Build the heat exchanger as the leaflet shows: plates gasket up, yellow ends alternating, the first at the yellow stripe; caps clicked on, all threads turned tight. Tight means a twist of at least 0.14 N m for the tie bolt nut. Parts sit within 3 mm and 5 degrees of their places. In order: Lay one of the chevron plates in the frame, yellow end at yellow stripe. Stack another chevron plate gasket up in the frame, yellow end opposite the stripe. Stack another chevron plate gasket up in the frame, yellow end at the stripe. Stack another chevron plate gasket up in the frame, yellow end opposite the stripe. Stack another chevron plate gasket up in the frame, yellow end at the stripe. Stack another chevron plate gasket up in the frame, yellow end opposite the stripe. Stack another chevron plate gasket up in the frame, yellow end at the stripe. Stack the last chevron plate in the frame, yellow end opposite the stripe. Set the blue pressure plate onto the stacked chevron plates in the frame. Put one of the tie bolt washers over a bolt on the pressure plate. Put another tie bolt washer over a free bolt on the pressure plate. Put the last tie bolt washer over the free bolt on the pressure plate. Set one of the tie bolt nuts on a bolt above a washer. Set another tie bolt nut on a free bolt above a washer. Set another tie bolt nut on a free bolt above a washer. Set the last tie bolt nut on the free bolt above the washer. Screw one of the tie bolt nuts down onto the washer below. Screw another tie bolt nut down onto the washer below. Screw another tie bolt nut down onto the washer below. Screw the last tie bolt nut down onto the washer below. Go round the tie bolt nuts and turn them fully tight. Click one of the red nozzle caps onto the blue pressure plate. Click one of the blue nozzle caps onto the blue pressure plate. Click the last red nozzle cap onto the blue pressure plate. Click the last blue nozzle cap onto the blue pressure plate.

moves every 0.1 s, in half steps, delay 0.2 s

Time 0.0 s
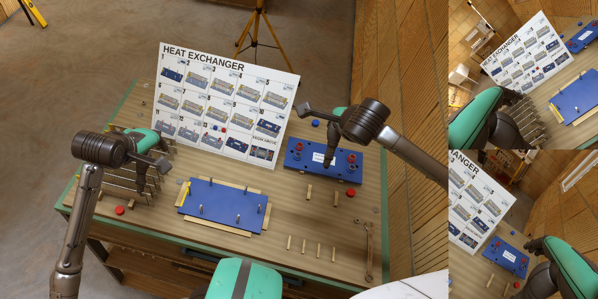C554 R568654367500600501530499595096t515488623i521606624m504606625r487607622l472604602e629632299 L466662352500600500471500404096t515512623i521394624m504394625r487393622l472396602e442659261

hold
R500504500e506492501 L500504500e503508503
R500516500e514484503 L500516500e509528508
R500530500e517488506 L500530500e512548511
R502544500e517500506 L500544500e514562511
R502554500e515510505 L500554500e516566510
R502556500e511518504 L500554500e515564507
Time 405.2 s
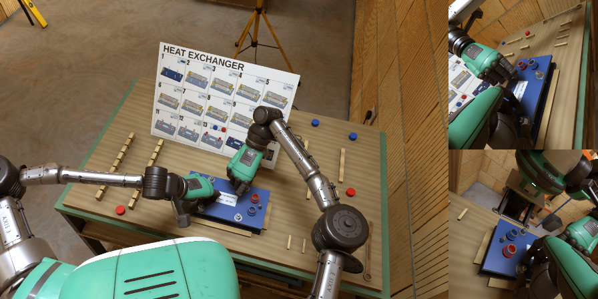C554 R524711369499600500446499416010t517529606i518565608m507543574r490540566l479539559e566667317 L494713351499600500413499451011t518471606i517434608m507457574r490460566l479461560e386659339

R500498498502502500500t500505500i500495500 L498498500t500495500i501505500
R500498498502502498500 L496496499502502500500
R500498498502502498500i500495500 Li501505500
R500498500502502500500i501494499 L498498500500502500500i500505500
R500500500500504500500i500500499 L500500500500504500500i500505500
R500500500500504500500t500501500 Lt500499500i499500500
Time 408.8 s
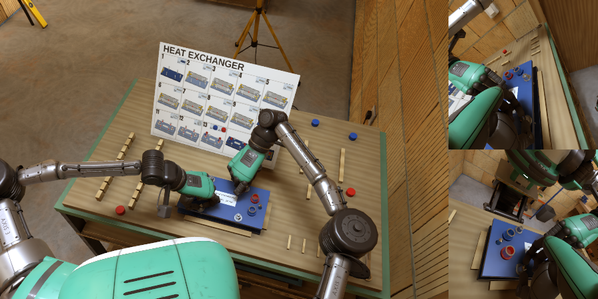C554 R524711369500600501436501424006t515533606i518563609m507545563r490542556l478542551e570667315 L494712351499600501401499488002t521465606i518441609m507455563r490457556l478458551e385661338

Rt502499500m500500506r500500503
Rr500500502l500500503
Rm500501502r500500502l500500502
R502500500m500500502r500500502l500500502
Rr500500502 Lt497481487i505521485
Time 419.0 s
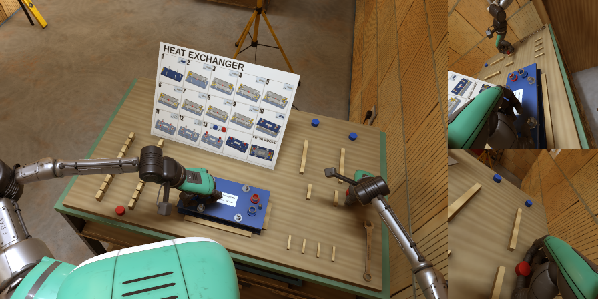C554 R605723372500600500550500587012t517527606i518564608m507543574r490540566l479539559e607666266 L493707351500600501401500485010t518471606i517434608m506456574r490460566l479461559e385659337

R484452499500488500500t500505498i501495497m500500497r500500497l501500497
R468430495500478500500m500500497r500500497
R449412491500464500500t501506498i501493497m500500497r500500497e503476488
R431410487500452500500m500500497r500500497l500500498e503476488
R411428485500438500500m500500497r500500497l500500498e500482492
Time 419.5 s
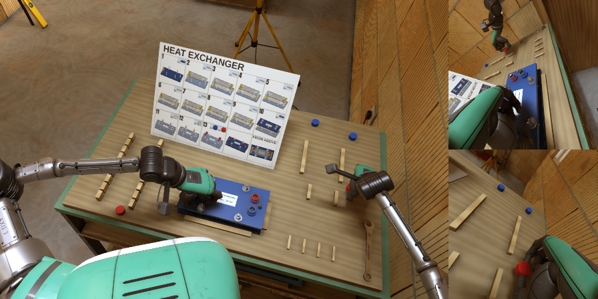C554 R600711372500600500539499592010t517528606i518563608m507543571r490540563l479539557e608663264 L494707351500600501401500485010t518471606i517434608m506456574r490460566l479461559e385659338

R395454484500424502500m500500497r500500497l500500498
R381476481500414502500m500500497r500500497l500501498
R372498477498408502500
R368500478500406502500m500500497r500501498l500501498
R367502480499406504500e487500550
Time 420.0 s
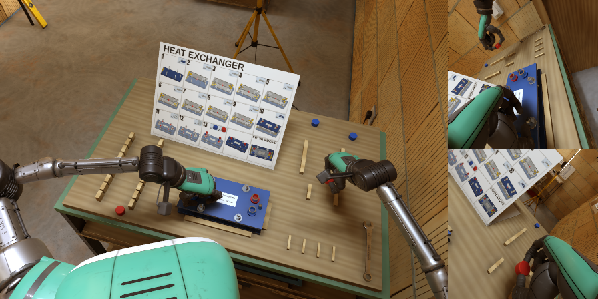C554 R574698367501600501476499597010t518529607i518563608m507544567r490540559l479540554e607661266 L493708351499600501401500485010t518471606i517434608m506456574r490460566l479461559e385658337

R368506478499408504500
R372510479500410502500t499505498m500501498r499501499l500501499
R385514482500418502500
R405520484498432502500
R445514490500460502500r500502499
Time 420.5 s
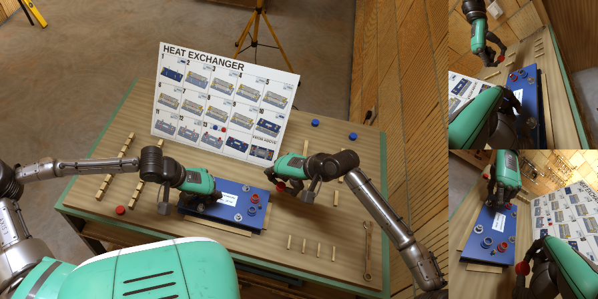C554 R543699362500600501416500554010t518529607i518563608m507544564r490541557l478541552e604662278 L494707352500600501401500485010t518471606i517434608m506456574r490460566l479461559e385659338

R480506496
Re500494500
hold
hold
R498504500
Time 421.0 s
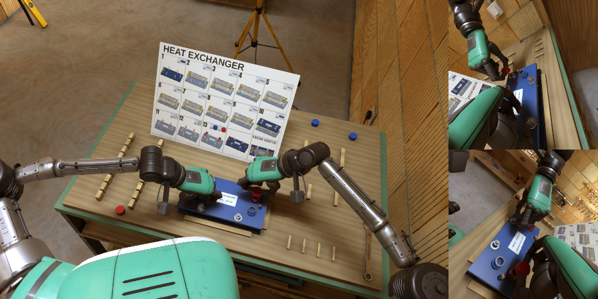C554 R530702360500600501403500525010t517529607i518564608m507545563r490543556l478542551e599663287 L494707351500600501401500485010t518471606i517434608m506456574r490460566l479461559e385659338

R500512502
R500518502500500498500
R500522502
R498520500
R500516500
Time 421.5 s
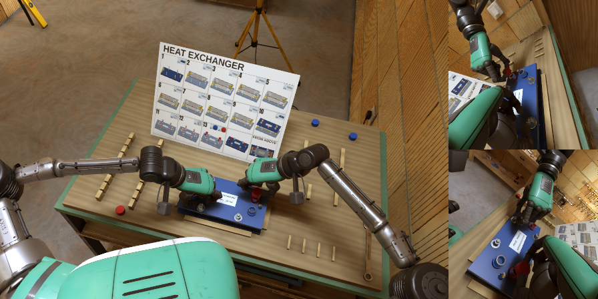C554 R530704361500600501403500525010t517529607i518564608m507545563r490543556l478542551e599664288 L494707351500600501401500485010t518471606i517434608m506456574r490460566l479461559e385659338

R500510500
R500506500
hold
hold
hold
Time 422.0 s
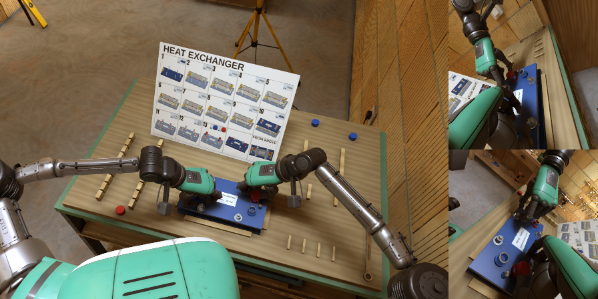C554 R530708361500600501403500525010t517529607i518563608m507545563r490543556l478542551e599665288 L493707351500600501401500485010t518471606i517434608m506456574r490460566l479461559e385659338

R500504500t500510495i502488494m500500501r500500501
R500508498t502517491i504482490
R500514498t502519490i504480488
R500520500t502520489i505478487
R500522500m500500499r500500499
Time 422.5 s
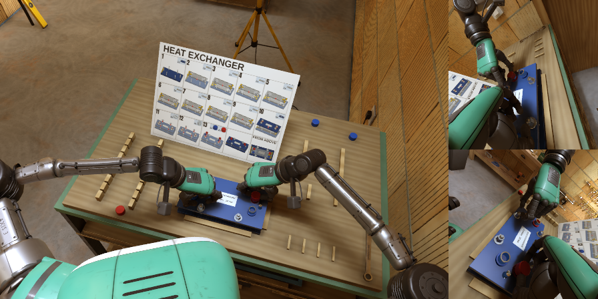C554 R530709361500600501403500525010t518529607i518563608m507545564r490543557l478542551e599666288 L493707351500600501401500485010t518471606i517434608m506456574r490460566l479461559e385659338

R500526498i504479488
R500532498
R500534498
R500532498
R500526498
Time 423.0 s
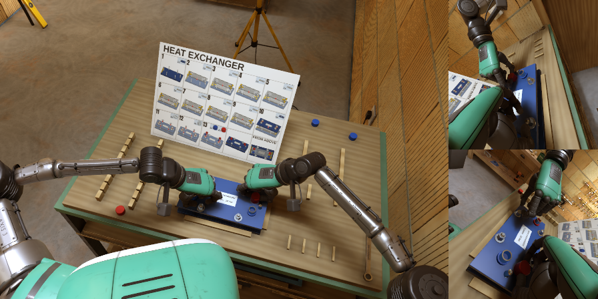C554 R530711361500600502403499526010t518529606i518564607m507545563r490543556l478542551e599667287 L493707351500600501401500485010t518471606i517434608m506456574r490460566l479461559e385659338

R500514498
R500502498498498498500
R500494498e500490500
R500490498
R500490498
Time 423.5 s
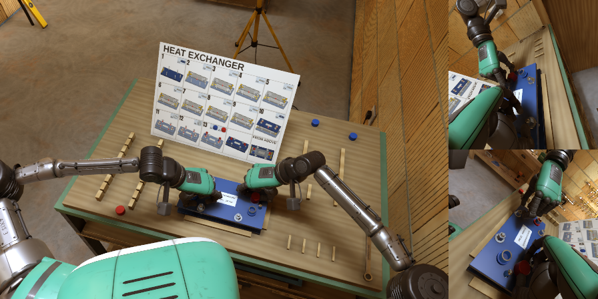C554 R530710361501600502403500525010t518529606i518563608m507545563r490543556l478542551e599667287 L493708351500600501401500485010t518471606i517434608m506456574r490460566l479461559e385659338

hold
hold
R500498498
hold
hold
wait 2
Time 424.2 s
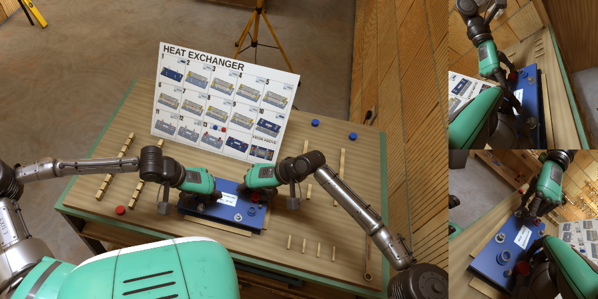C554 R530710361501600502403500525010t518529607i518563609m507545563r490543556l478542551e599666287 L493707352500600501401500485010t518471606i517434608m506456574r490460566l479461559e385659337

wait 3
R500496498t501515493i503484491 L500484498
R500494498t500505498i500495498 L500470498
Rt500499500i499500500 L500462500
R500496498t500498500i498501500 L500464498
R500500500t500498500i500502500 L500478498
R500500500t500497500i500502499 L500492500
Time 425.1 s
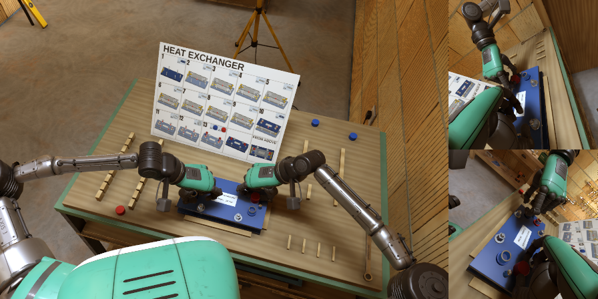C554 R530710361501600502403500525011t518528608i518564609m507545563r490543556l478542551e599666287 L493702352500600501401500485010t518471606i517434608m506456574r490460566l479461559e385657337

R500492500t499494500i499507499m500499502r500499502l500499501
R500482500t499494499i499508499m500499506r500500504l501498503
R500474500t499496499i499506499m500498507r500499503l501497504
R500470500i499502499m500499507r500498506l501499505
R500476500m499500506r500498505
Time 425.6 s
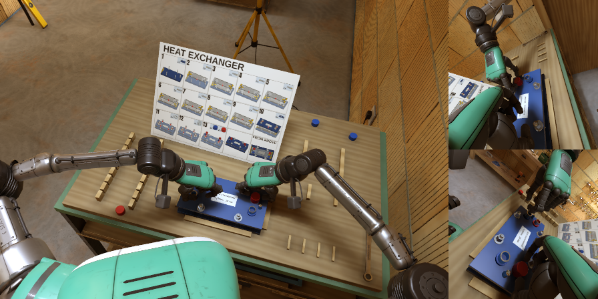C554 R530707361501600502403500525021t517521607i517572608m507543567r490542559l478540553e599665288 L494700352499600501401500485010t518471606i517434608m506456574r490460566l479461559e385657337

R500484500r500499505l500500503
Rr500500502
Rr500500502l500500502
hold
hold
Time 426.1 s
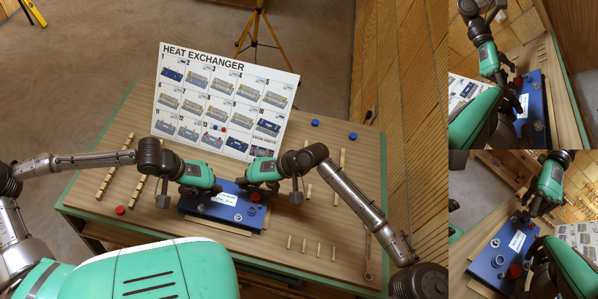C554 R530703361501600502403500525022t517521607i516573608m506543574r490540565l479539559e599664288 L493700352499600501401500485010t518471606i517434608m506456574r490460566l479461559e385657337

B499499503
B497497510
B495493522
B492489534
B489486545
R501498496 B487483554
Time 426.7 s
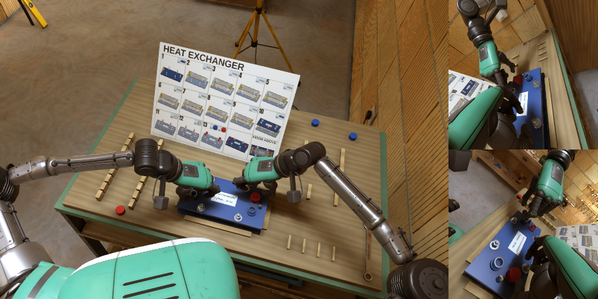C554 R527703361501600501402501520022t517521607i516573608m506543574r490540566l479539559e599664292 L490700350499600501402500480010t518471606i517434608m506456574r490460566l479461559e382657329

B486480563
B484478570
B483476575
B482475578
B482474580
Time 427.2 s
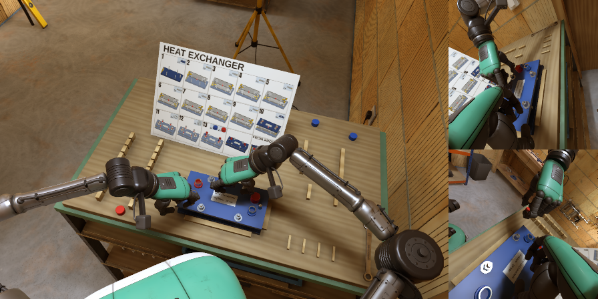C554 R510703360500600502400500498022t517521607i516573608m506543574r490540566l479539559e595664309 L477700341499600501409500459010t518471606i517434608m506456574r490460566l479461559e376657295

B482474581
B482474579
L502500500 B483476575
B484478569
B486481562
